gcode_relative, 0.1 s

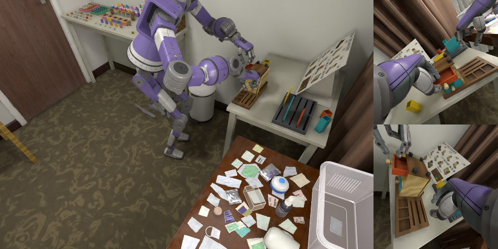R 501 -162 873, 16 9 -98, 86 49 18, 17, tips 15 31 124, 24 63 125, 6 63 125, -10 40 66. L 467 39 902, 24 -10 -97, -89 37 -26, 15, tips 15 -32 124, 24 -62 125, 6 -62 125, -10 -40 66. Base. Camera 428 -1124 1590, -19 65 -74, 97 24 -3

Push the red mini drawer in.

T1 G91 G1 X0.0 Y0.0 Z0.0 A0.0 B0.0 C0.0 S17.3
T2 G91 G1 X-13.6 Y1.4 Z-0.1 A-0.7 B-1.8 C0.1 S15.7
